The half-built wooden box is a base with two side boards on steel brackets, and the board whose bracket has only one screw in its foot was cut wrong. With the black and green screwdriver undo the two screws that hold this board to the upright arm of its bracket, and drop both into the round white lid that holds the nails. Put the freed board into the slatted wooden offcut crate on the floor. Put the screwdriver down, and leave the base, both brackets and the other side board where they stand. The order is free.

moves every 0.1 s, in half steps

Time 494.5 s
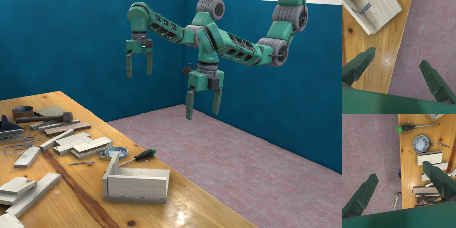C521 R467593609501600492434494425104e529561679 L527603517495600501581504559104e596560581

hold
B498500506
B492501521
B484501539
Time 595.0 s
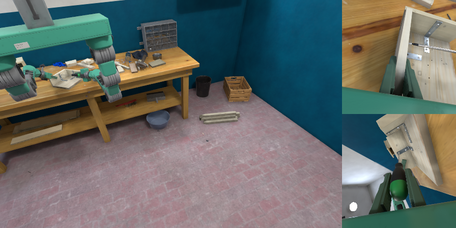C539 R271678621406511531499594465027e385671523 L220688629524564573595500468014e256632505

R500500498391514541500
R502500500391514541500
R502500500391514541500
R502498500389516541500
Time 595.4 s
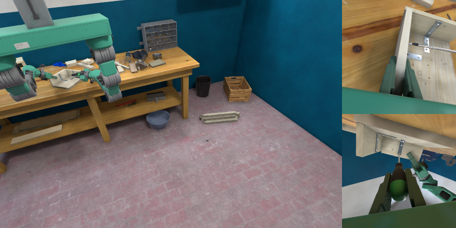C539 R271677621406511532474537411027e385671523 L220688629524564573595500468014e256632505

R500498498391516541500
R500500500391516541500
R502500500391516543500
R502500500391514541500
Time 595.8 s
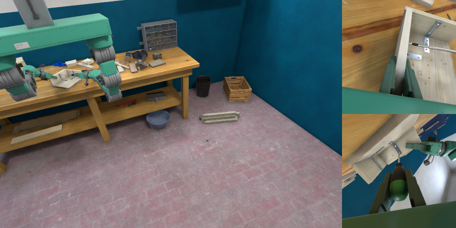C539 R271677621406511533465456417027e385670522 L220688629524564573595500468014e256632505

R502500500391516541500
R502500500389516541500
R500500500389516543500
R500500498389514543500
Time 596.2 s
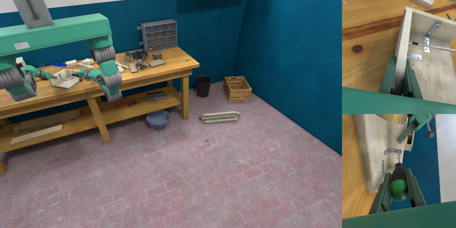C539 R271677621407512534480404481027e385669522 L220688629524564573595500468014e256632505

R500500498391512541500
R502500498389512541500
R500500498391514541500
R500500498391514541500
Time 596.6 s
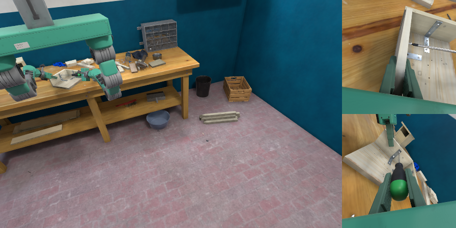C539 R271677621407514533508418557027e385667523 L220688629524564573595500468014e256632505

R500500500389514541500
R502500500389514543500
R502502498389514541500
R502502498391514539500
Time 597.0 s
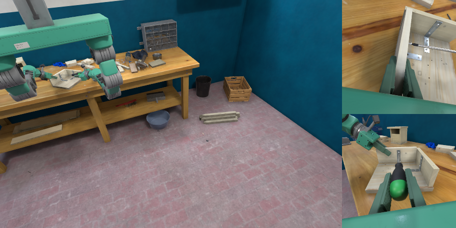C539 R271678621406514531530489595027e385665523 L220688629524564573595500468014e256632505

R500500498391514541500e500494502
R500500498389514541500
R500500498389514541500
R502500498398514538500
